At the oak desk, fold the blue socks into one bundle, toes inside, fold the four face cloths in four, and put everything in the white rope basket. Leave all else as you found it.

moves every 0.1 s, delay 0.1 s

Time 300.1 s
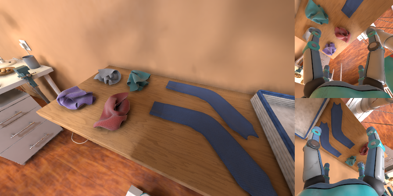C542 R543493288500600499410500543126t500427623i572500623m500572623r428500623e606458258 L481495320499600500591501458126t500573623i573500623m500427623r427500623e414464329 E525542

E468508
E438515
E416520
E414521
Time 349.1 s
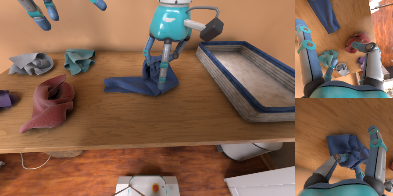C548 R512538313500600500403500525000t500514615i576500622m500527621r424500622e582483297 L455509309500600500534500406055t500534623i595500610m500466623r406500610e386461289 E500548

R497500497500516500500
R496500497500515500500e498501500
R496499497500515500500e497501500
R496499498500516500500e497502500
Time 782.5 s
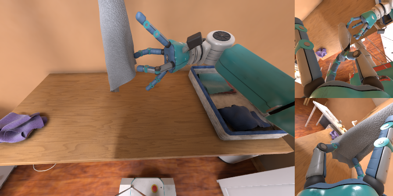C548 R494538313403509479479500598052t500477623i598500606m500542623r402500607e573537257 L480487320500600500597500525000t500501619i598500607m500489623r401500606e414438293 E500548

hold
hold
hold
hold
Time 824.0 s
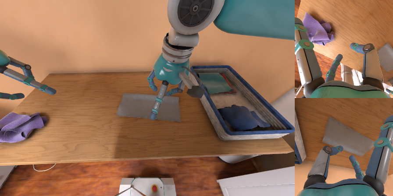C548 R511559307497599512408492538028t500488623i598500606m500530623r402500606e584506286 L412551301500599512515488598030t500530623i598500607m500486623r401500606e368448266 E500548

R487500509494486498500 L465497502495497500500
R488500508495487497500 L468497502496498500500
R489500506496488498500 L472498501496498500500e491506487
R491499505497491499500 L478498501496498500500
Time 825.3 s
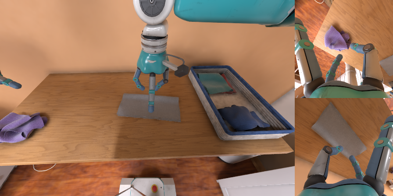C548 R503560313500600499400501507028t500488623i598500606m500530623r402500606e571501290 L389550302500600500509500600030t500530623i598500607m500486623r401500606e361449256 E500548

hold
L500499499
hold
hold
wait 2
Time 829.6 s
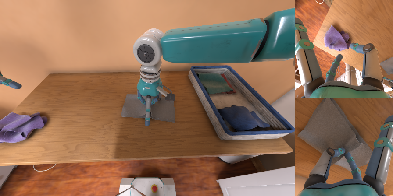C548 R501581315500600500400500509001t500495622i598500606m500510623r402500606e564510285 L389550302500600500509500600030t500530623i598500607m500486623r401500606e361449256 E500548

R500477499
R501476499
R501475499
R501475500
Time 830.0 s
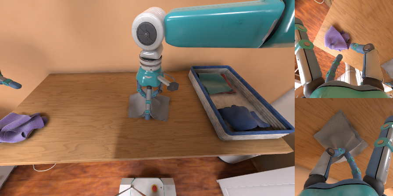C548 R501572315500600500400500509001t500495622i598500606m500510623r402500606e567506288 L389550302500600500509500600030t500530623i598500607m500486623r401500606e361449256 E500548

R502476501e505487507
R502479500
R502482500
R504485500499499501500
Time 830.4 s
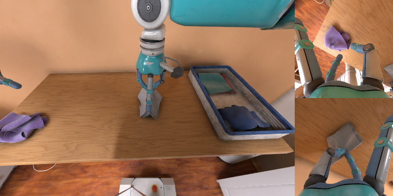C548 R502562315501600500400501509001t500495622i598500606m500510623r402500606e569501290 L389550302500600500509500600030t500530623i598500607m500486623r401500606e361449256 E500548

R506488501500498501500
R510490501500497501500
R514491502500497501500
R517491503500497502500
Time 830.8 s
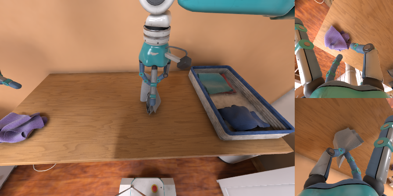C548 R504557316499600500400499506001t500495622i598500606m500510623r402500606e573499291 L389550302500600500509500600030t500530623i598500607m500486623r401500606e361449256 E500548

R520492504500497502500
R523493505500497501500
R524495505500497501500
R523496504500497501500
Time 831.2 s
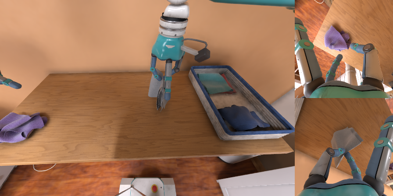C548 R513554318497600500400497502001t500495622i598500606m500510623r402500606e581498291 L389550302500600500509500600030t500530623i598500607m500486623r401500606e361449256 E500548

R522496504500497501500
R518497503
R513499502500499500500
R506499501
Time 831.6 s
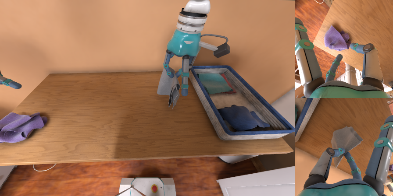C548 R522553320495600499400495498001t500495622i598500606m500510623r402500606e590497289 L389550302500600500509500600030t500530623i598500607m500486623r401500606e361449256 E500548

hold
hold
hold
hold
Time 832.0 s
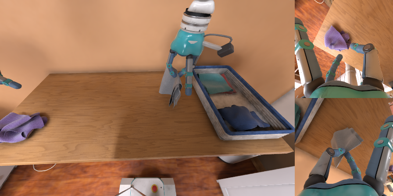C548 R524553320496600499400496497001t500495622i598500606m500510623r402500606e591496289 L389550302500600500509500600030t500530623i598500607m500486623r401500606e361449256 E500548

hold
hold
hold
hold
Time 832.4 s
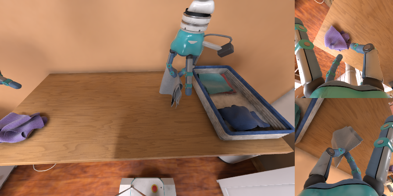C548 R524553320496600499400496497001t500495622i598500606m500510623r402500606e591496289 L389550302500600500509500600030t500530623i598500607m500486623r401500606e361449256 E500548

hold
hold
hold
hold
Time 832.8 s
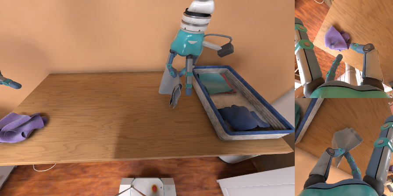C548 R524553320496600499400496497001t500495622i598500606m500510623r402500606e591496289 L389550302500600500509500600030t500530623i598500607m500486623r401500606e361449256 E500548

hold
hold
hold
hold
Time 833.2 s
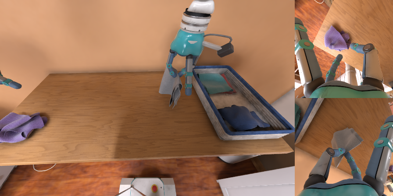C548 R524553320496600499400496497001t500495622i598500606m500510623r402500606e591496289 L389550302500600500509500600030t500530623i598500607m500486623r401500606e361449256 E500548

hold
hold
R504499500501500501500
R508500501
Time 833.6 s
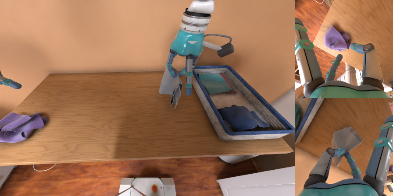C548 R524553320496600499400496497001t500495622i598500606m500510623r402500606e591496289 L389550302500600500509500600030t500530623i598500607m500486623r401500606e361449256 E500548

R512500501
R514501502
R517502503
R519503503500500501500
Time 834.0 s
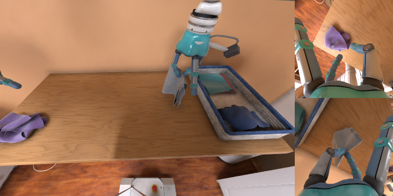C548 R528553321495600500400495497001t500495622i598500606m500510623r402500606e595496287 L389550302500600500509500600030t500530623i598500607m500486623r401500606e361449256 E500548

R520504502
R520504502
R519504502500500501500
R519505502500500502500
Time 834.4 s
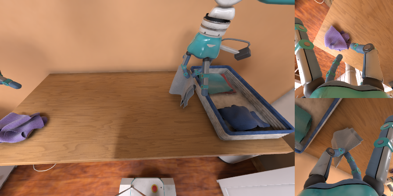C548 R537556323494600500400494497001t500495622i598500606m500510623r402500606e601497284 L389550302500600500509500600030t500530623i598500607m500486623r401500606e361449256 E500548

R519507502500500504500
R519508502500500506500
R519507501500500506500
R519508501500500507500
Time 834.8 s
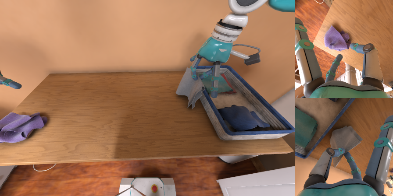C548 R545559324488599500401488497001t500495622i598500606m500510623r402500606e608498280 L389550302500600500509500600030t500530623i598500607m500486623r401500606e361449256 E500548

R520508501500500509500
R520508500500500510500
R519508499500500510500
R519508499500500510500
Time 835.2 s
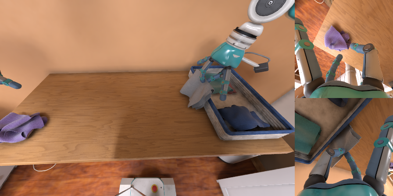C548 R553563324475597500403475498001t500496622i598500606m500510623r402500606e616500273 L389550302500600500509500600030t500530623i598500607m500486623r401500606e361449256 E500548

R520508500500500510500
R519508500500500510500
R519508500501500510500
R520508500501500510500
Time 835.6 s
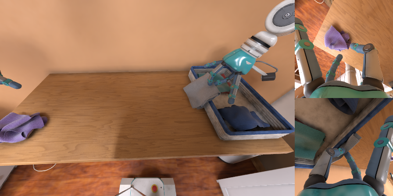C548 R561567325461592499408461498001t500496622i598500606m500510623r402500606e621502266 L389550302500600500509500600030t500530623i598500607m500486623r401500606e361449256 E500548

R520507499500500509500
R520507499500500508500
R519506500500500505500
R520506499
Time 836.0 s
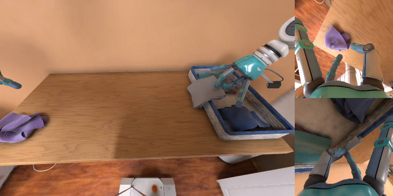C548 R570571325449586500414449497001t500496622i598500606m500510623r402500606e624505260 L389550302500600500509500600030t500530623i598500607m500486623r401500606e361449256 E500548

R520504499500500501500
R520505499500500501500
R520504500500500501500e502498499
R520503500500500502500
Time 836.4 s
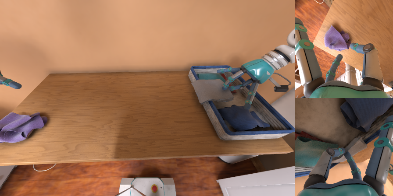C548 R579574325446584500416446497001t500496622i598500606m500510623r402500606e625505258 L389550302500600500509500600030t500530623i598500607m500486623r401500606e361449256 E500548

R520503500500500502500
R520504499500500502500
R518502499500500502500
R516502498500500502500
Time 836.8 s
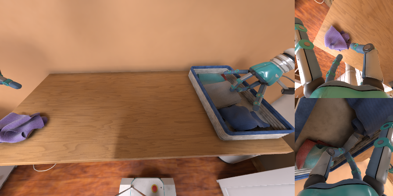C548 R587575325444583500417444497001t500496622i598500606m500510623r402500606e626506258 L389550302500600500509500600030t500530623i598500607m500486623r401500606e361449256 E500548

R512501499
R509500499500500501500
hold
hold
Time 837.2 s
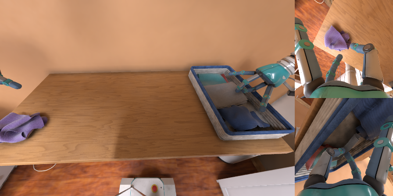C548 R593576325442581500419442498001t500496622i598500606m500510623r402500606e625506257 L389550302500600500509500600030t500530623i598500607m500486623r401500606e361449256 E500548

R500499500
hold
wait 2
R501500499500500501500
R502502499500500502500
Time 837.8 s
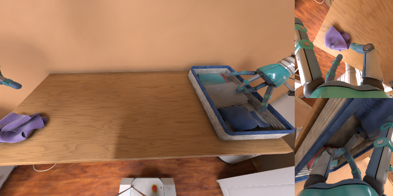C548 R593577325441581500419442497001t500496622i598500606m500510623r402500606e625506258 L389550302500600500509500600030t500530623i598500607m500486623r401500606e361449256 E500548

hold
hold
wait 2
Rt500504498m500509500
hold
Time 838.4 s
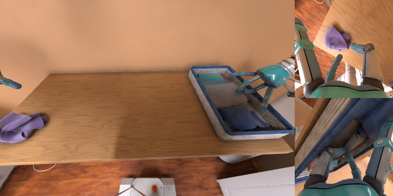C548 R593577325440580500420440498001t500496622i598500606m500510623r402500606e625507258 L389550302500600500509500600030t500530623i598500607m500486623r401500606e361449256 E500548

Rm500510500
Rm500509501
hold
hold
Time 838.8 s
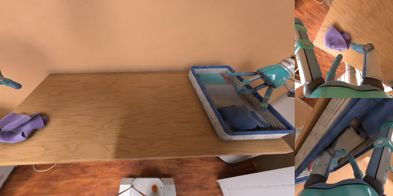C548 R593577325440580500420440498008t500499620i598500606m500520623r402500606e625507258 L389550302500600500509500600030t500530623i598500607m500486623r401500606e361449256 E500548

hold
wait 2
R503496499
R507493499500500499500
R508490499500500497500
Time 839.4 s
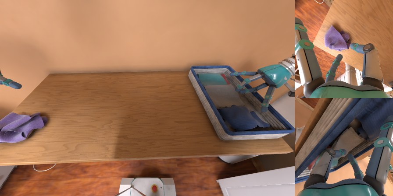C548 R594577325440580500420440498010t500499620i598500606m500523623r402500606e625507258 L389550302500600500509500600030t500530623i598500607m500486623r401500606e361449256 E500548

R506486500500500495500
R504480499500500492500
R502477497500500489500
R500479497498504490500
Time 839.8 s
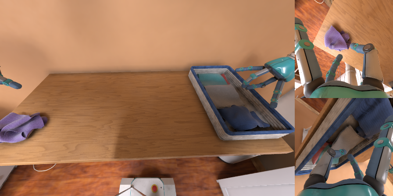C548 R597569324451587500413451498010t500499620i598500606m500523623r402500606e630500256 L389550302500600500509500600030t500530623i598500607m500486623r401500606e361449256 E500548

R498482498496509493500
R496484498496511495500e507486500
R494486498495512495500
R492487498495512495500
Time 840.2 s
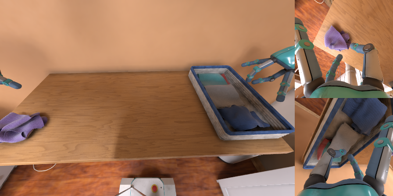C548 R596563324459591501410459512010t500499620i598500606m500523623r402500606e633495255 L389550302500600500509500600030t500530623i598500607m500486623r401500606e361449256 E500548

R491488498495512496500
R491489498495512496500
R491489498495512495500
R490489498495513495500
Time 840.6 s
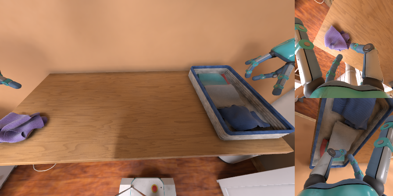C548 R592558323465594501411467531010t500499620i598500606m500523623r402500606e634491256 L389550302500600500509500600030t500530623i598500607m500486623r401500606e361449256 E500548

R490490497495513497500
R490490498495513498500
R490490497495513499500
R490490498496513499500
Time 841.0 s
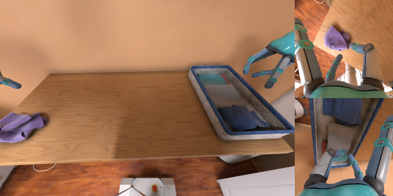C548 R588554322470595500418475551010t500499620i598500606m500523623r402500606e633489258 L389550302500600500509500600030t500530623i598500607m500486623r401500606e361449256 E500548

R490491498497514499500
R489491497496514499500
R489491497496513499500
R488492498496513499500
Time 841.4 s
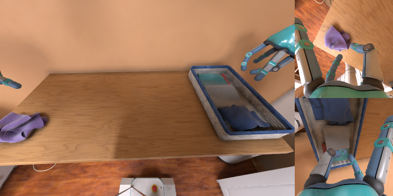C548 R583550322472596500431480570010t500499620i598500606m500523623r402500606e633488259 L389550302500600500509500600030t500530623i598500607m500486623r401500606e361449256 E500548

R488492498496514499500
R487492497496514500500
R487493497496513500500
R489494497497512499500
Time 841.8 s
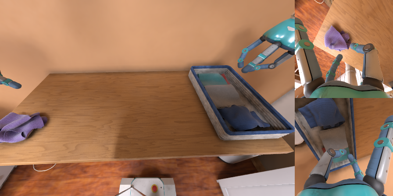C548 R578548321473596500447485584010t500499620i598500606m500523623r402500606e632487261 L389550302500600500509500600030t500530623i598500607m500486623r401500606e361449256 E500548

R490494498497510499500
R492495498497508499500
R494497498498506500500
R497498499
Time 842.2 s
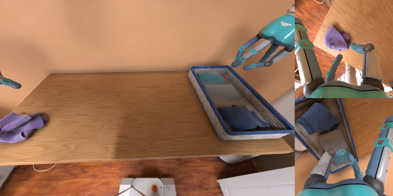C548 R574546320475597499457489590010t500499620i598500606m500523623r402500606e631487263 L389550302500600500509500600030t500530623i598500607m500486623r401500606e361449256 E500548

R499498499500501500500
hold
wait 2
L500499500
L499499503502498500500
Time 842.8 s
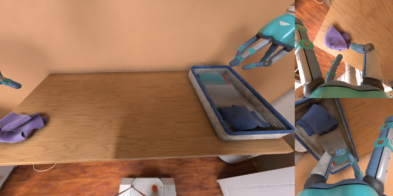C548 R574546320475597500459490591010t500499620i598500606m500523623r402500606e631487263 L389550302500600500509500600030t500530623i598500607m500486623r401500606e361449256 E500548

L497500508504496500500
L495500512506494500500
L495500516508493500500
L494500520511491500500
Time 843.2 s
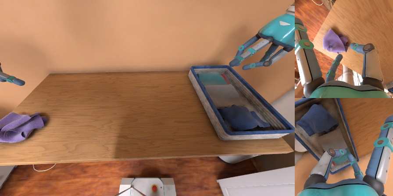C548 R574546320475597500459490591010t500499620i598500606m500523623r402500606e631487263 L388550306499600505503495600030t500530623i598500607m500486623r401500606e361449256 E500548

L493500524512489499500
L492499527514488498500
L491497529515488497500
L492495530516487495500
